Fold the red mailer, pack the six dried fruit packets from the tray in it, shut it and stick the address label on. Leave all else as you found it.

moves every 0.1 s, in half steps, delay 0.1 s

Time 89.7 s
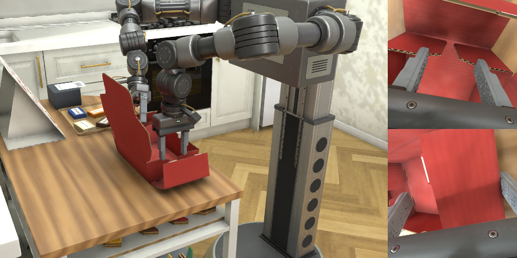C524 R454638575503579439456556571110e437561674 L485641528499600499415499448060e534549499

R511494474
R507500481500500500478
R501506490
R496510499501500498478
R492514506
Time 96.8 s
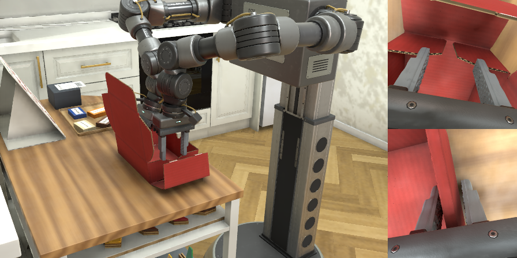C524 R453657575466591477446501584024e446558631 L485641527498600499414498449061e534548499

R486520497 L500458494500534513503e528456480
L500470494499538515500e529470478
L498476493499538515500e529478478
L498480493499538515500
L499480491499536515505
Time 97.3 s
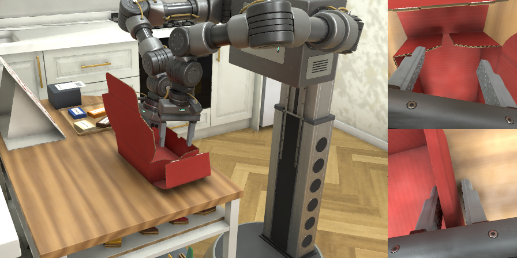C524 R453656575464590476446501584024e446558631 L487631527488599500404488476068e541540494

L503482491499536515500
L501482490499538515503
L501486490499538515500
L500488489498536516504
L502492488498536516500
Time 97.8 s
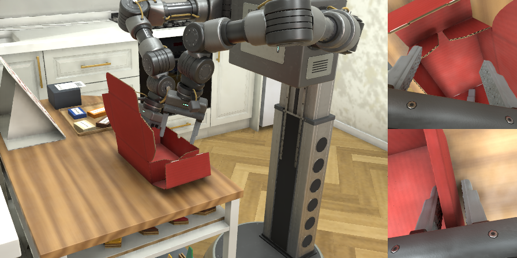C524 R453656575464590476446500584024e446558631 L488625525476597505403475507076e550538487

L503494484497536516505
L505500480498536518500
L505504479498534518506e551512469
L507510475497534520500
L506512472497534520507
